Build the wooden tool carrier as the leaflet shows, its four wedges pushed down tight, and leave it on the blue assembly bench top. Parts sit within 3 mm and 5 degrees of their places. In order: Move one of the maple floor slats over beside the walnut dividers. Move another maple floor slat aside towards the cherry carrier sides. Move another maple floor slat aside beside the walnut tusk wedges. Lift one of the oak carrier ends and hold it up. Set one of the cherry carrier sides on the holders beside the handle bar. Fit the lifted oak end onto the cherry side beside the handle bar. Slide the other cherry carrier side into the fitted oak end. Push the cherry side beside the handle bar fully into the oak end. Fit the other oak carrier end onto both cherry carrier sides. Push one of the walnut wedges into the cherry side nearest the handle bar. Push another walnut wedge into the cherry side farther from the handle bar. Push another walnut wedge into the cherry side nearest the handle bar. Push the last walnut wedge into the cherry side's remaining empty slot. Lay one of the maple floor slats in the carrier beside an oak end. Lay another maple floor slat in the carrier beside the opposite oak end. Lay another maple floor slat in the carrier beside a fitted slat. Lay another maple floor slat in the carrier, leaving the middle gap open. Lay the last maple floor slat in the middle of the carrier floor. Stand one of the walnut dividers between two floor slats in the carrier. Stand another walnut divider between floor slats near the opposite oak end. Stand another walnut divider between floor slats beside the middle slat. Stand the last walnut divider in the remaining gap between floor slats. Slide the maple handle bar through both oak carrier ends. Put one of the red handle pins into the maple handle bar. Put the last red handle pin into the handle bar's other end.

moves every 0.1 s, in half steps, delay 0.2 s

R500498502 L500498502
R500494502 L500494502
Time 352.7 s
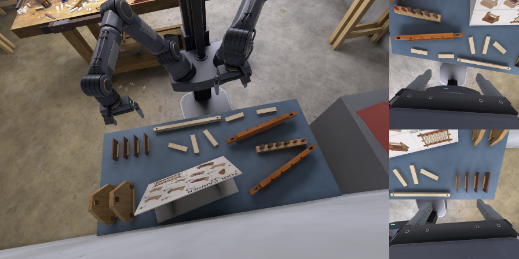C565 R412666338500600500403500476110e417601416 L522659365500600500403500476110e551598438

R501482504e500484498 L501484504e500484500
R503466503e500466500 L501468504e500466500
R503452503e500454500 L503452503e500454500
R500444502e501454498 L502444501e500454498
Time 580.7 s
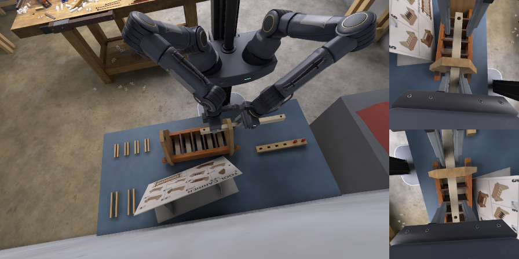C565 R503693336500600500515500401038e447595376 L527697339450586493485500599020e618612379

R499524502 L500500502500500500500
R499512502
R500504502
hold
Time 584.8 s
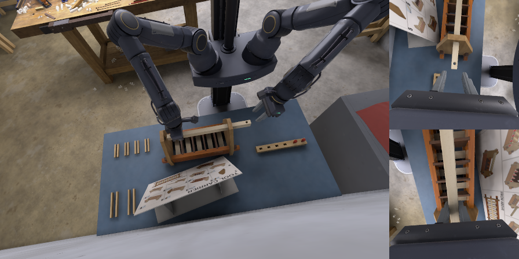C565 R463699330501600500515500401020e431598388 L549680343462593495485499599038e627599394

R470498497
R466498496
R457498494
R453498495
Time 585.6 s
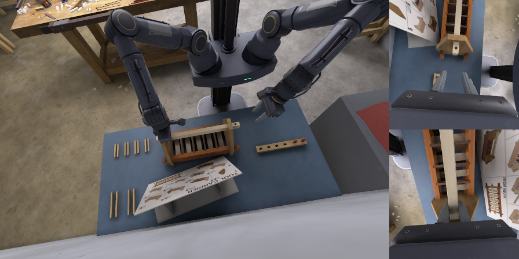C565 R449699328501600500515500401020e427599391 L549680343462593495485499599038e627599394

hold
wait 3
R504496501
hold
hold
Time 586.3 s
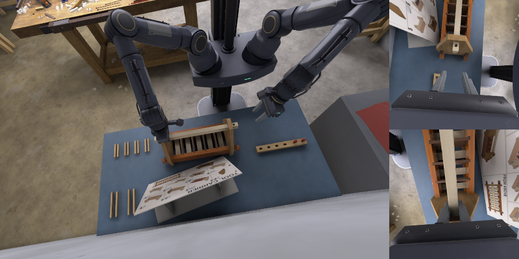C565 R448699328501600500515500401020e427599391 L549680343462593495485499599038e627599394

hold
R500496502500500498518
hold
hold
hold
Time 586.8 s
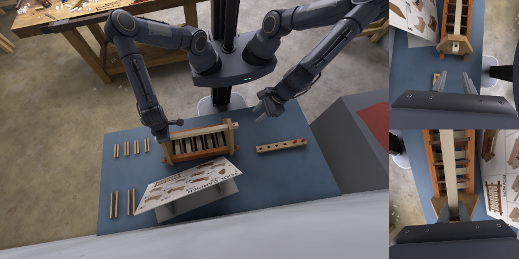C565 R448699328501600500515500401020e427599391 L549680343462593495485499599038e627599394

hold
hold
R502490501 L511504501
R502472501e500494508 L526514498500500498500
R500448502500504502500e504482517 L552528493501500494500
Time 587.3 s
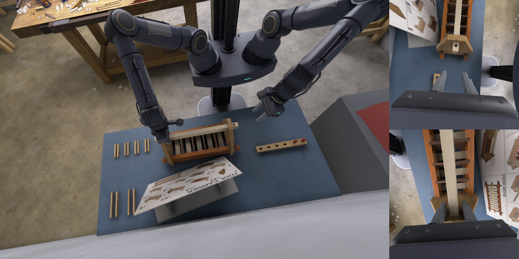C565 R448698328501600500515500401038e427599392 L549680343462593495485499599038e627600394

R499430504500510502500 L576544491500500492500
R501430504500524500500 L594556489502500491500
R501442504500542500500 L606562486501500489500
R501458504500554500500 L609562483501500489500e535536508
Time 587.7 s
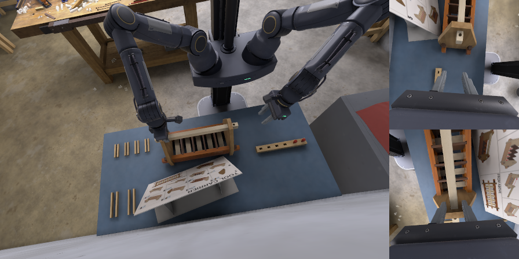C565 R448689328501600500512500401038e428595395 L558685341466594495485499599038e630601396

R499466504500560500500 L612564485501500487500e534538506
R499476504500562500500 L610564485501500487500
R499484506500564502500 L610564485501500487500
R499500506500560502500 L607564484501500489500
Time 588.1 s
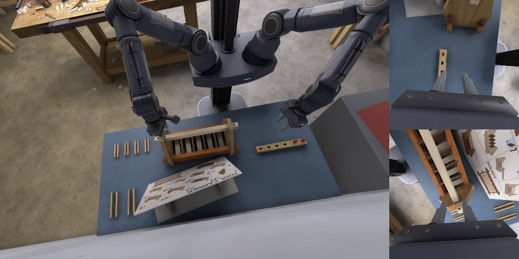C565 R448680328501600500478500402038e432590398 L580698337473596497485499599038e637608397

R499510506500556500500 L607564484501500487500
R499516504500544500500 L598556486500500490500
R499514504500530500500 L584548490500500490500
R499508504500516500500 L564536492e514532499
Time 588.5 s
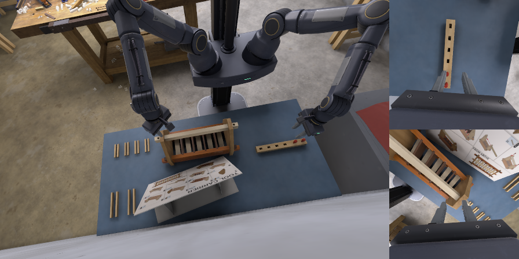C565 R448679329500600500439500421038e435587399 L603712334480598498485499599038e642616397

R500502502500506500500 L540522494501500494500e508522498
L524512498
L508504500
hold
